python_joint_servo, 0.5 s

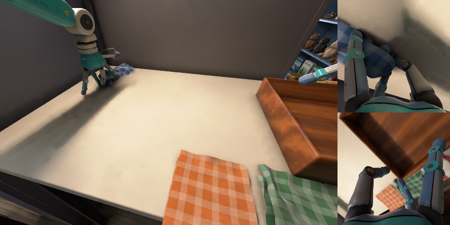R joints 102 68 -109 130 74 -58 -92, 401 -237 172, 28 0 -96, -96 2 -28, 26, tips 0 -20 123, 90 0 114, 0 20 123, -96 0 109. L joints 73 47 -101 46 -68 61 -98, 573 413 15, 1 -1 -100, -28 -96 1, 0, tips 0 6 125, 81 0 120, 0 -7 125, -80 0 120. Torso joints 527. Base. Head 14 40. Camera 158 21 280, 74 19 -64, 25 -97 0
right.servo_j([1.781, 1.180, -1.904, 2.277, 1.298, -1.020, -1.606])
right.gripper.move(0.026)
right.move_thumb(0.000, -0.020, 0.123)
right.move_index(0.090, 0.000, 0.114)
right.move_middle(0.000, 0.020, 0.123)
right.move_ring(-0.096, 0.000, 0.109)
left.servo_j([1.271, 0.812, -1.768, 0.795, -1.186, 1.059, -1.711])
left.gripper.move(0.000)
left.move_thumb(0.000, 0.006, 0.125)
left.move_index(0.081, 0.000, 0.120)
left.move_middle(0.000, -0.007, 0.125)
left.move_ring(-0.080, 0.000, 0.120)
torso.move(0.527)
base.move(0.000, 0.000, 0.000)
head.move(0.248, 0.701)

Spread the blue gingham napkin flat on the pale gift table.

right.move_index(0.093, 0.000, 0.111)
left.servo_j([1.293, 0.843, -1.774, 0.852, -1.195, 1.064, -1.682])
left.move_thumb(0.000, -0.014, 0.114)
left.move_index(0.076, 0.000, 0.122)
left.move_middle(0.000, 0.019, 0.109)
left.move_ring(-0.085, 0.000, 0.117)
head.move(0.248, 0.699)
